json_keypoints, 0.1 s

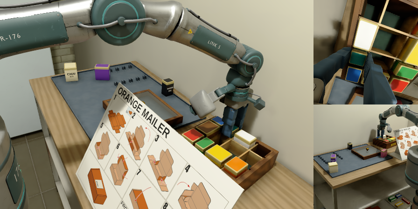R 788 -66 75, 0 0 -100, -96 -27 0, 38. Base. Camera 282 -563 565, 38 77 -51, 91 -42 4
{"arm": {"points": [787.9, -65.5, 194.8, 816.2, -57.7, 74.9, 760.3, -73.4, 74.8]}, "base": [0.0, 0.0, 0.000]}

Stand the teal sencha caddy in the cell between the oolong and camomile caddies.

{"arm": {"points": [787.7, -65.7, 194.5, 822.6, -56.1, 74.7, 753.8, -75.4, 74.4]}, "base": [0.0, -0.3, 0.000]}
